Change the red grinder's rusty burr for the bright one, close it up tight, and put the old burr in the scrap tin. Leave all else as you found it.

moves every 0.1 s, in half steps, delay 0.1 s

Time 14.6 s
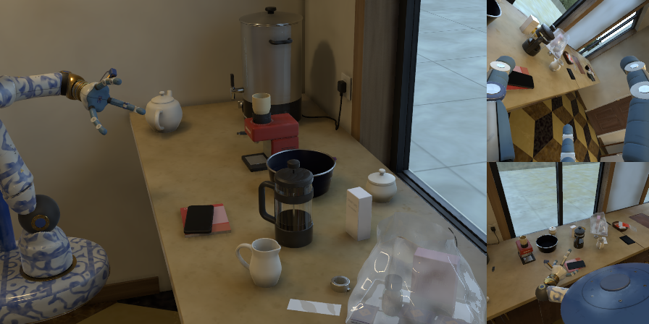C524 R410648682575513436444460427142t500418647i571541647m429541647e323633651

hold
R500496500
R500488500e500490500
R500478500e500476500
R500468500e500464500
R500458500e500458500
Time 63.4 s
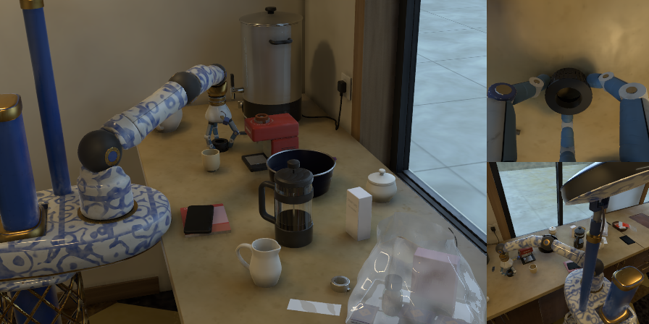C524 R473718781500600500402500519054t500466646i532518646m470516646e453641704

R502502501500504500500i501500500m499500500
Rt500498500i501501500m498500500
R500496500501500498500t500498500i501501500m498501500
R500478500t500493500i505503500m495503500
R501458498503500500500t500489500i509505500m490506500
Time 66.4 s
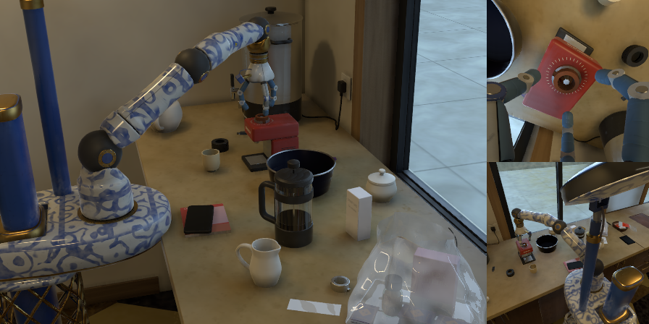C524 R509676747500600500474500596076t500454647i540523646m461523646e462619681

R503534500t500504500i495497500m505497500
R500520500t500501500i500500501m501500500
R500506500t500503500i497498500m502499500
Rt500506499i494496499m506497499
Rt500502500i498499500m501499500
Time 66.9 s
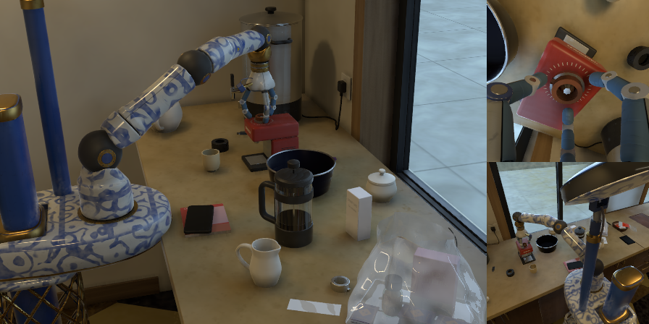C524 R509681747500600500474500597059t500463646i532519646m468519646e463620680

Rt500502500i498499500m502499500
hold
Rt500507500i494496500m506496500
Rt500512500i490494500m509494500
Rt500512500i490494500m509494500
Rt500506500i490494500m510495500
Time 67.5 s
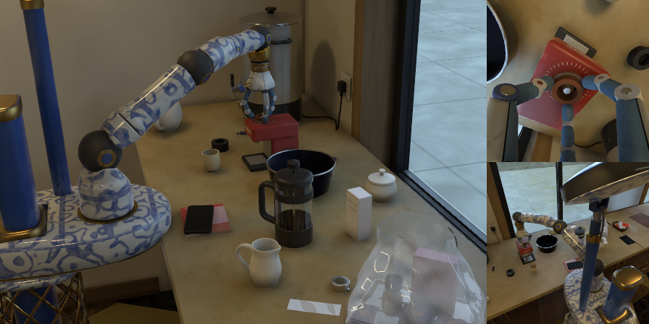C524 R509680747500600500474500597039t500473647i524514647m476513647e463620680

Rt500502499i499499500m501500500
Rt500505497i495497497m504498498
Rt500510496i491495495m508496496
Rt500511496i489494495m509495495
Ri490494496m509495496
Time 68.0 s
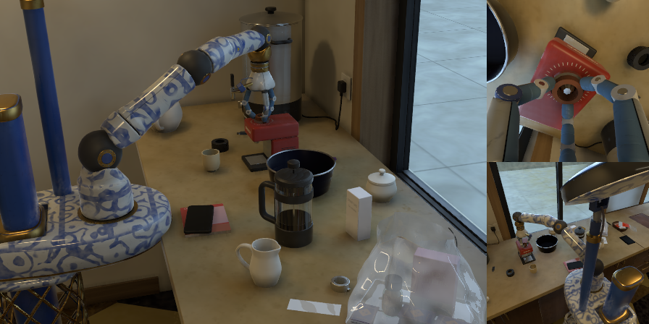C524 R509681747500600500474500596037t500473647i523513646m477513646e463620680

hold
Rt500507498i494495497m505497498
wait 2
R500498500
R500494500
R500492500
R500490500
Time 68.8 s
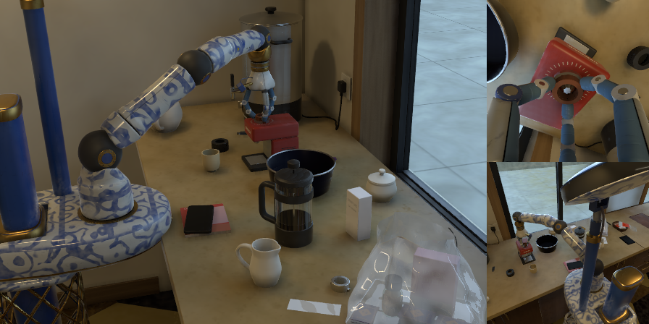C524 R509680747500600500474500596038t500473647i523513646m477513646e462620681

R500486500
R500480500
R498476499t500508497i492495497m506496498
R498474499i492494497
R498482499
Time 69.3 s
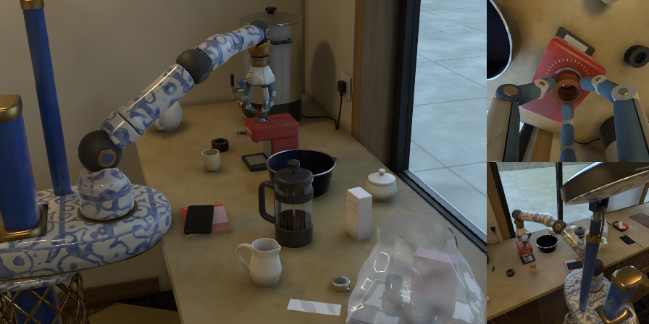C524 R509675747500600500474500596038t500473646i523514646m477513646e461619681

Rt500508497i491493496m507494497
Rt500509497i490492496m509494496
R500498500
R500498500
hold
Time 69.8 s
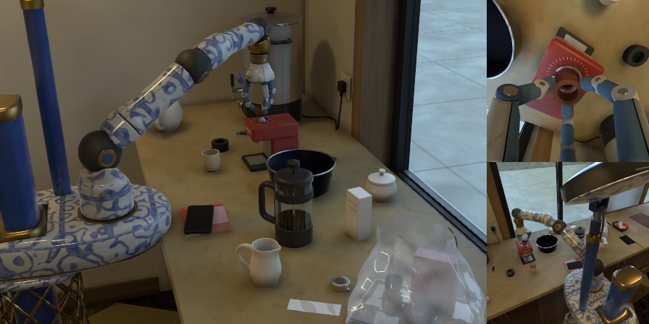C524 R509674748500600500474500596037t500473646i523513646m477513646e461619682

R498498496501500498500
R491488480506500492500
R479478460514502486500
R465482438522502479500e463388373
R460494429526502474500
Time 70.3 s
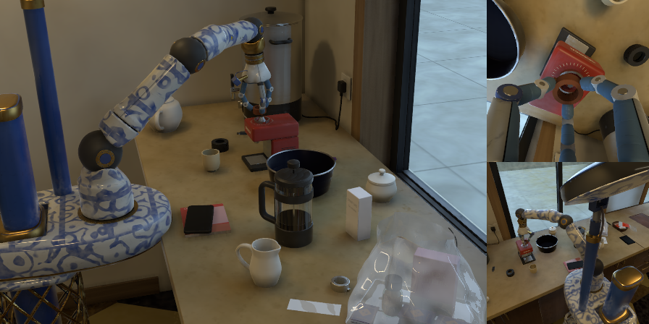C524 R505671739513598512475492596037t500473646i523513646m477513646e457603665

R455508422527502470500
R448522415528504469500
R443536408524506473500
R446548408517508483500
R452560416506508492500
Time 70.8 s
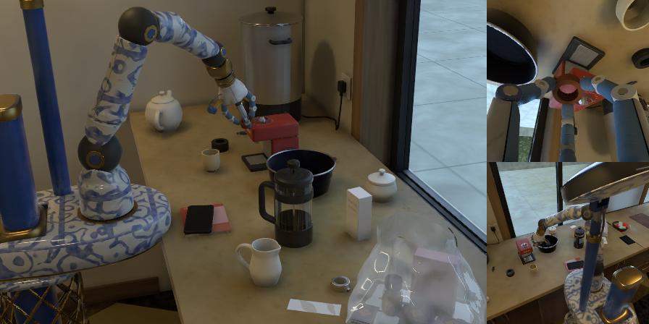C524 R493677719536589529476478595037t500473647i523513646m477513646e428582644

R459570423493508505500
R466578434483508517500
R473588445476508530500
R480594455470508537500
R487596469466506542500
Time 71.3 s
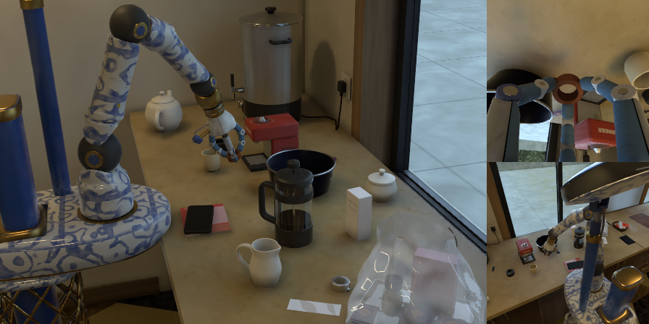C524 R484699702522597514486489598037t500473647i523513646m477513646e434584644

R492592481469504539500
R496576489477504528500
R497554495489502514500
R497536497
R500522500499500502500
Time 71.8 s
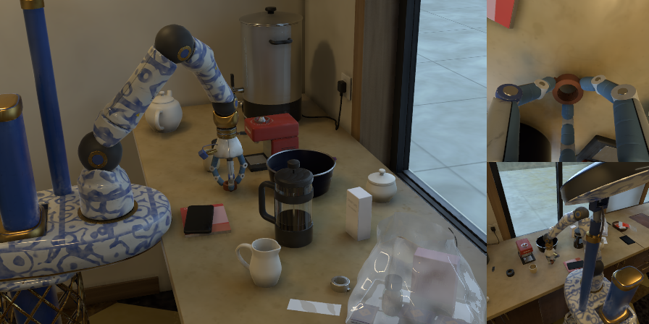C524 R482717698500600497489503599037t500473647i523513646m477513646e455597649

R500510500
Ri491492496m507494498
hold
hold
Rt500506498i495495498m505497498
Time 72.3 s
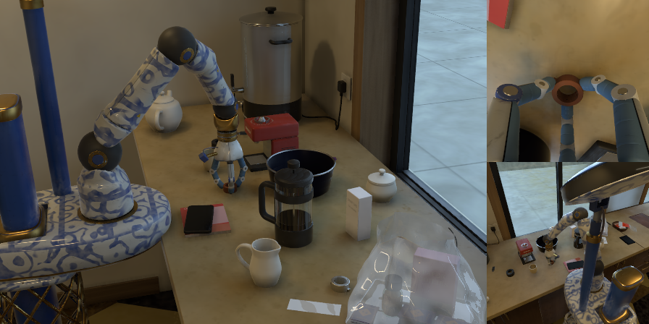C524 R482718698500600496489504599037t500473647i523513646m477512646e455597650

R500504500500498500500t500501500i499499500m501500500
R500504500500500500500t500499500i501500500m500501500
R500502500501504498500t500498500i501501500m499501500
R500500500501502498500t500498500i501501500m498501500
R498496499t500497500i502501500
R493482492500500500500t500492500i506503500m494503500
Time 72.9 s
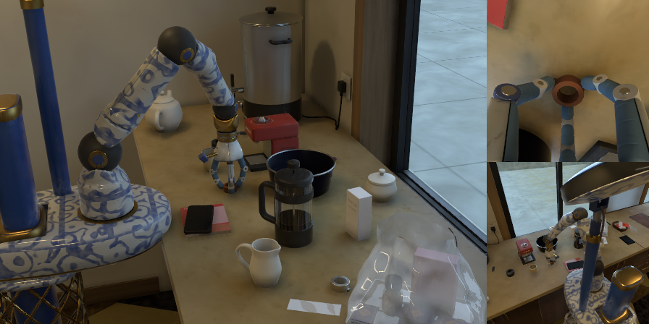C524 R482719698500600496489504599042t500471647i525514646m475514646e455597650

R485464483501504498500m494504500
R473444460503510497500t500496500e443454459
R465434438504516495500
R471430421505520494500i501501500
R481434415505520494500
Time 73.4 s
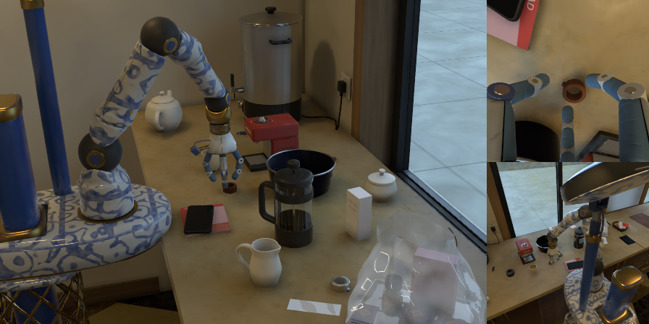C524 R476704686504600499500501600056t500464647i531517646m469518646e437585640

R490436410503522493500
R497438408503526493500
R504440406502530491500
R511444406502532491500
R517446406502534491500
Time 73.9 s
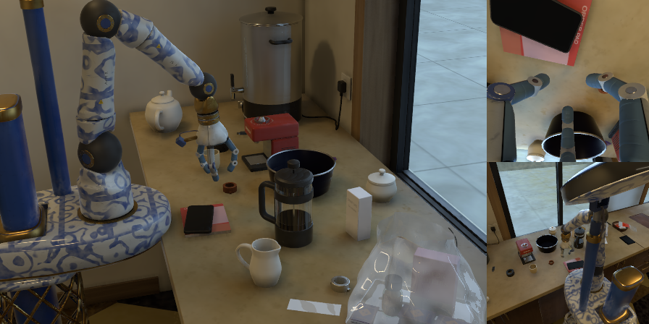C524 R475690665512599501521497598056t500464647i531518646m469518646e404578646

R522448402502538491500
R525452402501542493500
R531456401502546494500
R536458401502548494500
R538462402502548494500
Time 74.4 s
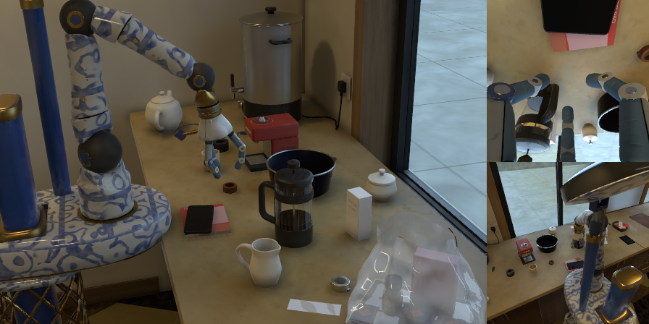C524 R482677639518598499555491583056t500464647i531518646m469518646e399578649

R541466402502552494500
R545472403504554495500
R549476404504552498500
R552480403504552498500
R554486405506552499500
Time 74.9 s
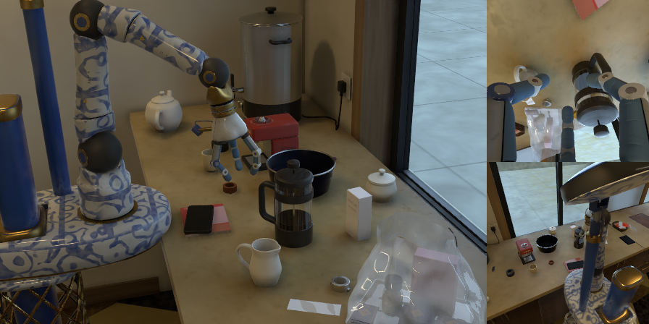C524 R495669611519598493589486544056t500464647i531518646m469518646e410578637

R558492406507552498500
R561500408506548499500e562522419
R564506411507546501500
R569516414507544501500
R572528420506542502500
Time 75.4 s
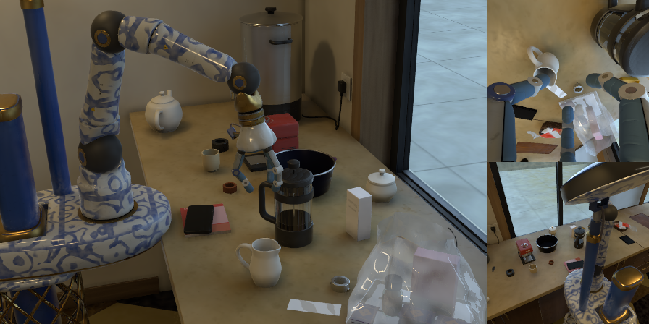C524 R511669586514599493599486501056t500464647i531518646m469518646e428585616

R572540427507538503500
R574550434507534503500
R575562442506530505500
R573572454505528507500
R569580466505526507500
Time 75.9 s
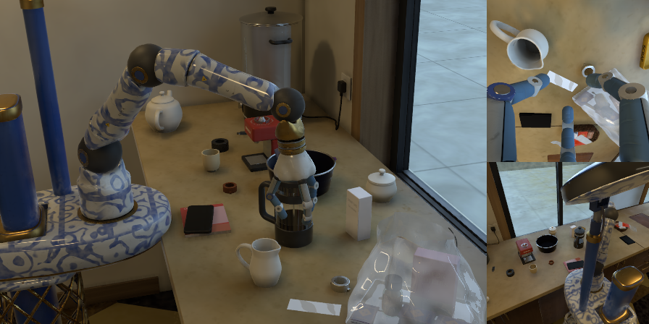C524 R529683569506600497595493470056t500464647i531518646m469518646e451605601

R564588477505522504500
R561592488505520504500
R555590495502518504500
R543576501502514504500
R529556505502508501500
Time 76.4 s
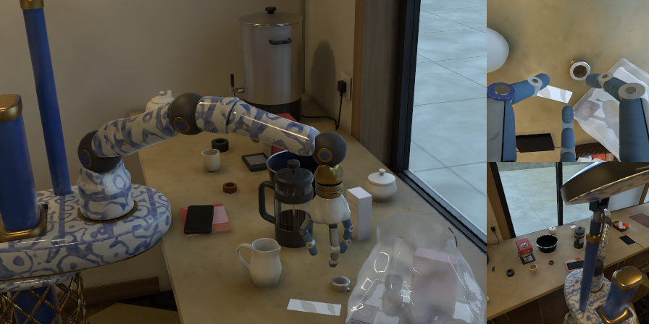C524 R543706565500600500588500453056t500464647i531518646m469518646e469631598

R516530505
R506510502498502499500
hold
hold
hold
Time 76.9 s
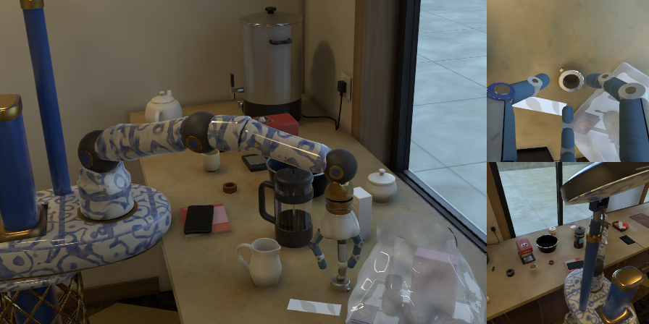C524 R545710566500600500587500451056t500464647i531518646m469518646e471636599

hold
R506518499500502500500
R511536499500506500500
R511542499500506500500
R506536499501506498500
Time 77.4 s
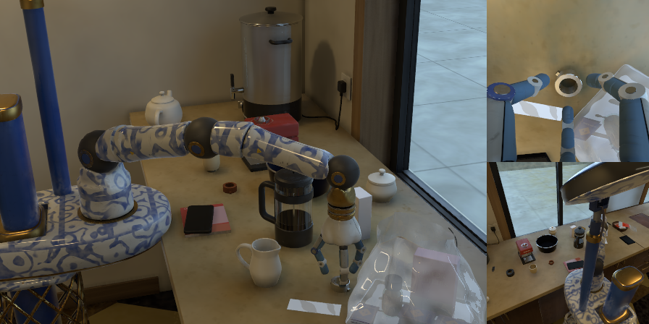C524 R547716566500600500586500448056t500464647i531518646m469518646e473641599

R501522498
hold
hold
hold
Rt500506500i496498500m504498500
Rt500511500i491495500m509495500
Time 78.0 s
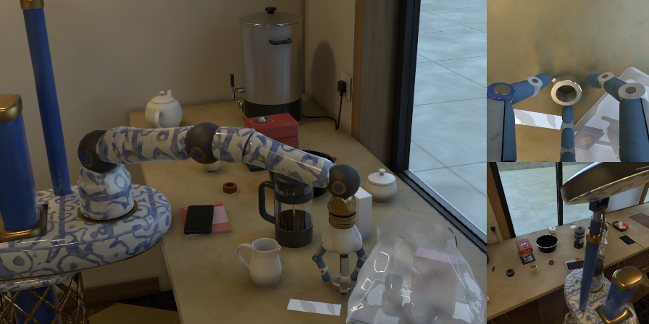C524 R547718566500600500585500447051t500467647i529517646m471517646e473642598

Rt500512500i490494500m510495500
Rt500512500i490494500m510494500
Rt500501500i498499500m501499500
Rt500503498i496498498m505497498
Rt500506496i491495495m509494495
